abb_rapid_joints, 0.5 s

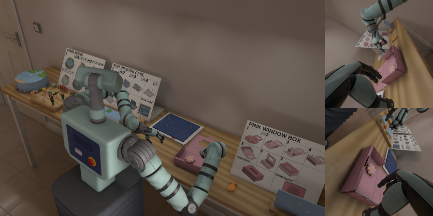R joints 9 42 15 115 107 -106 -31, 419 -343 943, 33 -9 -94, 27 96 0, 38, tips 13 4 105, 13 73 106, 5 37 62. L joints 91 30 -91 136 49 -91 105, 323 -72 989, 34 -7 -94, -52 82 -24, 49, tips 13 -9 104, 18 -70 105, 4 -70 105. Torso joints 280. Base. Camera -602 -904 2043, 63 54 -56, 64 -76 -1
T_ROB_R: MoveAbsJ [9.1,42.4,14.9,115.0,106.9,-106.2,-30.6], vmax, fine, tool0;
T_ROB_R: g_MoveTo 37.9;
T_ROB_R: Set_thumb [12.9,4.2,104.9];
T_ROB_R: Set_index [13.0,72.8,105.5];
T_ROB_R: Set_middle [5.4,36.7,62.4];
T_ROB_L: MoveAbsJ [91.2,30.1,-91.0,135.7,48.9,-90.9,105.4], vmax, fine, tool0;
T_ROB_L: g_MoveTo 49.1;
T_ROB_L: Set_thumb [12.6,-8.6,104.5];
T_ROB_L: Set_index [17.6,-70.1,105.5];
T_ROB_L: Set_middle [3.6,-70.4,105.4];
Set_torso [279.6];
Set_base [0.0,0.0,0.0];

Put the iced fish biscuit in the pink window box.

T_ROB_R: MoveAbsJ [7.7,52.5,25.5,88.7,128.0,-118.2,-55.7], vmax, fine, tool0;
T_ROB_R: g_MoveTo 33.7;
T_ROB_R: Set_thumb [12.9,7.5,103.9];
T_ROB_R: Set_index [13.0,70.8,105.5];
T_ROB_R: Set_middle [5.4,36.7,63.1];
T_ROB_L: MoveAbsJ [91.3,30.4,-90.9,136.0,49.0,-90.9,105.3], vmax, fine, tool0;
T_ROB_L: g_MoveTo 49.0;
T_ROB_L: Set_thumb [12.7,-8.7,104.6];
T_ROB_L: Set_index [17.6,-70.5,105.5];
T_ROB_L: Set_middle [3.6,-71.0,105.4];
Set_torso [278.6];
